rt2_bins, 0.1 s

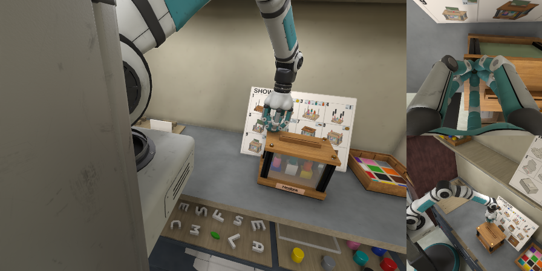R 611 -306 177, 0 0 -100, -82 -58 1, 8, tips 0 -12 145, 12 -4 145, 8 10 145, -6 10 145, -11 -4 145. Base. Camera -133 -192 486, 86 20 -46, 25 -97 6

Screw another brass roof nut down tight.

0 128 128 128 126 128 89 255 128 130 128 126 129 127 127 126 127 129 126 127 130 128 127 128 128 128
